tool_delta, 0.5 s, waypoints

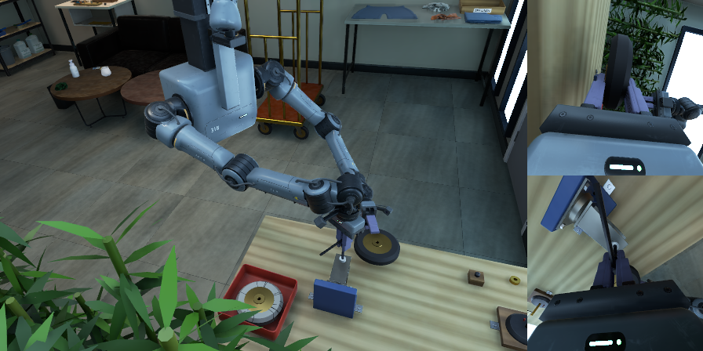R 184 846 756, 0 100 0, -58 0 82, 11. L 311 945 880, 0 1 -100, 0 -100 -1, 36. Base. Camera 1014, -4 60 80, 100 7 0

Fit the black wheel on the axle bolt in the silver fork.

R500499499500500500489 L426503544498500500464 B500500500
